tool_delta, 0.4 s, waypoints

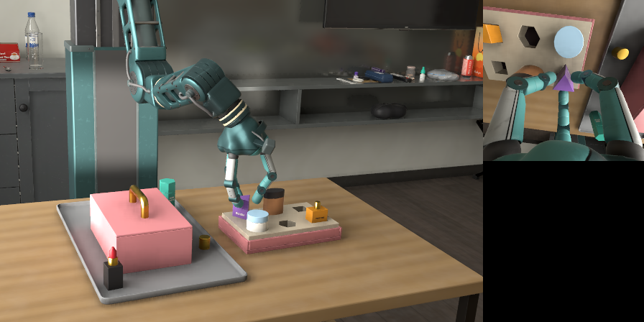R 27 438 1201, 7 100 -3, -100 7 -1, 29, tips 0 -22 152, 19 11 152, -20 11 152. Base. Camera 514, 1 29 96, 100 -5 0

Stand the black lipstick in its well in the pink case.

R504500467500500502501t500499500i500500500m499500500 B500500500
